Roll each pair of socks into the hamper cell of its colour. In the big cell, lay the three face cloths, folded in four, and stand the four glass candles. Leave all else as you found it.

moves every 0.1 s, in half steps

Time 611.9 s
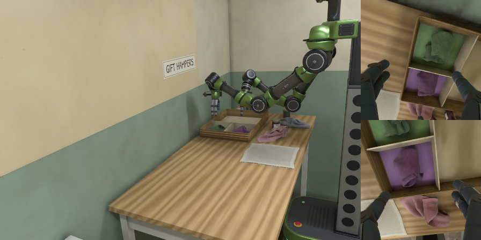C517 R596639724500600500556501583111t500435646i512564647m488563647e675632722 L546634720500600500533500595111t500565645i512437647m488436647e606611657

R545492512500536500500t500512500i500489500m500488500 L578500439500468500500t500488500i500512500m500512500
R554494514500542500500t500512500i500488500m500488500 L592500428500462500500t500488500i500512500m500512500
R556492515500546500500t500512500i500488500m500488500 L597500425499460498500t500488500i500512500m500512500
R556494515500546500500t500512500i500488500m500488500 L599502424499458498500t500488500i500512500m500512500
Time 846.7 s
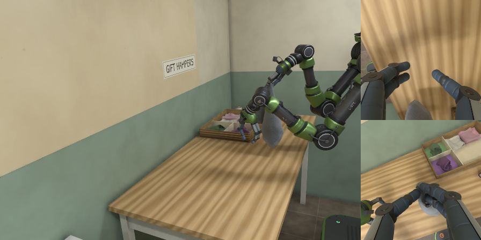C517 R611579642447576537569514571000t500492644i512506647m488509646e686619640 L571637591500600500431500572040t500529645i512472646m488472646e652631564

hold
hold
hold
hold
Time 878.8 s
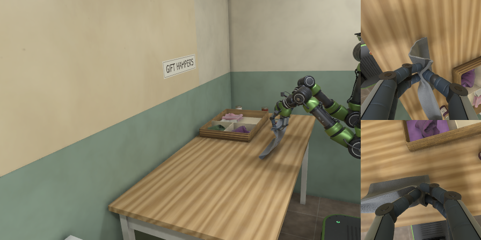C517 R641637667459589520558509581000t500492644i512506647m488509646e738643655 L616637619481596522438471573000t500511645i512494646m488494647e692643558

R540532478499496498500 L541532476497500497500
R540532478 L541530476
R542532480497498497500 L539530477
R542532480 L539532477499500498500
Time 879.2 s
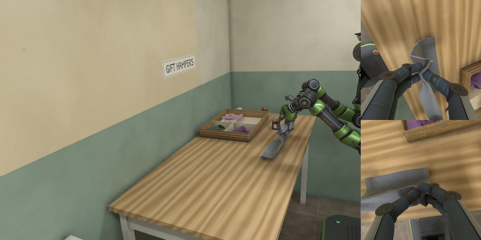C517 R647642663459590518556509582000t500492644i512506647m488509646e747643653 L622642615482596521438472573000t500511645i512494646m488494647e701643553

R542532478498496499500 L539532477
R540532478499496498500 L540532478498500499500
R534526482 L534526480
R527520486499498498500 L527522484498500499500
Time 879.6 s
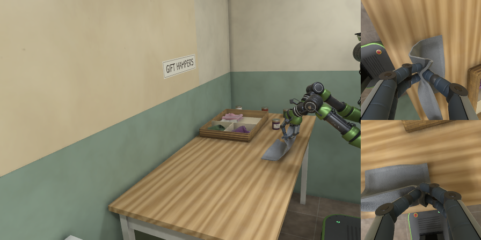C517 R653647660460590517555509583000t500492644i512506647m488509646e756643651 L628647612483596520438473574000t500511645i512494646m488494647e709642547

R518512491 L518512489
hold
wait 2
L502500499
hold
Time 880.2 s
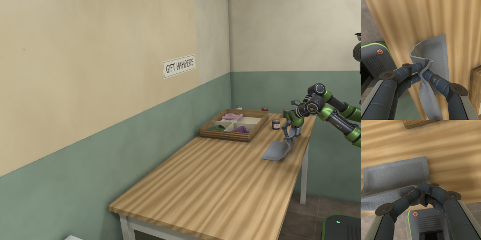C517 R654648659460590517555509583000t500492644i512506647m488509646e759643651 L629648611483597520438474574000t500511645i512494646m488494647e712642545

R501500502
R495502504499500498500 L496502501500498500500
R490506507500498494500 L490508503499498498500
R480512510499498490500 L483514507498496499500
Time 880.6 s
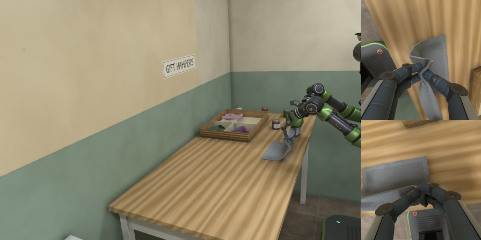C517 R653649660462591516555508583000t500492644i512506647m488509646e758643651 L628649612483597519437474573000t500511645i512494646m488494647e711642546

R471516514498496486500 L477520508497496497500
R467520515498496484500 L474524511497496497500
R465520516499496482500 L472526512497496497500
R465520516499496482500 L474526511498496499500
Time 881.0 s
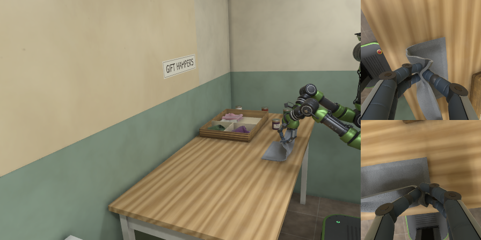C517 R648652662470594514553504584000t500492644i512506647m488509646e749643653 L624653613485597517435477572000t500511645i512494646m488494647e708642548

R465520516499496482500 L474526509498494499500
R466522518500496484500 L474526509498494499500
R467526517500498484500 L474528509
R469528517501498483500 L474528509498496499500
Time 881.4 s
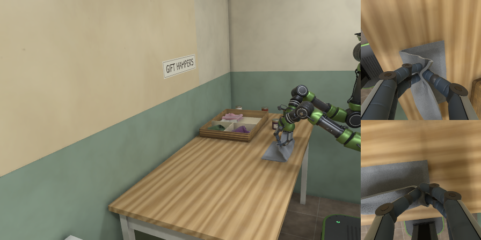C517 R643656665479597513552500585000t500492644i512506647m488510646e739643655 L620657615485598516433479571000t500511645i512494646m488494647e705643550

R471530514501498483500 L474528509
R471532514501498483500 L476530509500496500500
R473532514501498483500 L477530508500496500500
R473532514504498484500 L477530506500494500500
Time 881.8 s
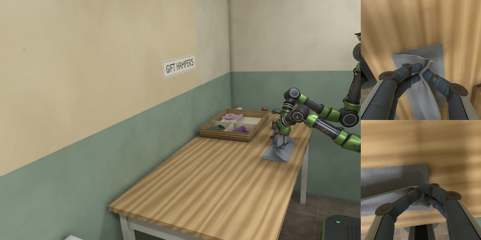C517 R638661667488598514551494586000t500492644i512506647m488510646e731642657 L616662617486598515432479570000t500511645i512494646m488494647e703643551

R473532514504498484500 L477530506
R473532514504498484500 L475530507
R475534515501498483500 L477530506501496502500
R479528514502500485500 L479526506501496502500
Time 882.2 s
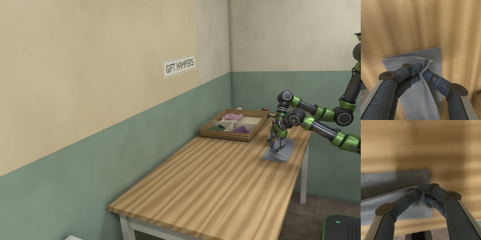C517 R633667669497599515549489586000t500492644i512506647m488510646e724640658 L612667619485598515430479568000t500511645i512494646m488494647e701643553

R484522511501500489500 L485520504
R491514507502500493500 L490510501
hold
hold
